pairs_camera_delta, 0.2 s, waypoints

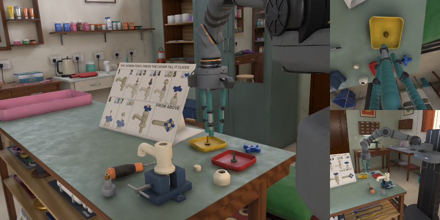R 153 63 951, 7 97 22, 36 -23 90, 32. Base. Camera 365, -6 -97 -24

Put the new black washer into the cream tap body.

position x=-12 y=-4 z=+29 rotation rx=+0.6 ry=-0.1 rz=+0.4
